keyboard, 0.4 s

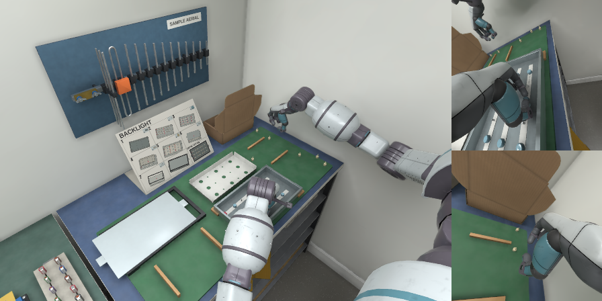R 271 833 1146, 0 100 0, -44 0 90, 16, tips 24 33 133, 26 83 135, 9 54 93. L 186 917 705, 0 100 0, -34 0 -94, 1, tips 24 -42 133, 27 -72 136, 9 -56 79. Base. Camera 1783, 1 65 76, 100 -1 0

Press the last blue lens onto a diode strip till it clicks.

L> f8 x1 thumb 2 -13 -7 index 3 12 -7
